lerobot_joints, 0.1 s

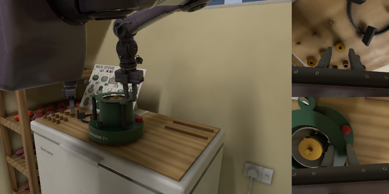R joints 101 17 -110 99 -70 -1 168, 478 -25 189, 15 1 -99, 6 -100 0, 27. L joints 91 48 -125 74 -56 9 76, 524 380 58, 0 0 -100, -67 -74 0, 39. Torso joints 855. Base. Camera -220 -451 407, 86 44 -25, 46 -89 2
{"right_j1.pos": 101.0, "right_j2.pos": 16.7, "right_j3.pos": -109.7, "right_j4.pos": 98.6, "right_j5.pos": -70.2, "right_j6.pos": -0.6, "right_j7.pos": 168.0, "right_grip.pos": 24, "left_j1.pos": 90.6, "left_j2.pos": 48.4, "left_j3.pos": -125.4, "left_j4.pos": 73.8, "left_j5.pos": -55.9, "left_j6.pos": 9.3, "left_j7.pos": 75.8, "left_grip.pos": 36, "t1.pos": 855.4, "forward.pos": 0.0, "left.pos": 0.0, "turn_left.pos": 0.0}

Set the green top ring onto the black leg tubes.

{"right_j1.pos": 101.0, "right_j2.pos": 16.8, "right_j3.pos": -109.7, "right_j4.pos": 98.4, "right_j5.pos": -70.2, "right_j6.pos": -0.3, "right_j7.pos": 167.7, "right_grip.pos": 0, "left_j1.pos": 90.4, "left_j2.pos": 48.2, "left_j3.pos": -125.4, "left_j4.pos": 73.5, "left_j5.pos": -55.8, "left_j6.pos": 9.4, "left_j7.pos": 75.8, "left_grip.pos": 36, "t1.pos": 855.4, "forward.pos": -0.1, "left.pos": 0.1, "turn_left.pos": 0.0}
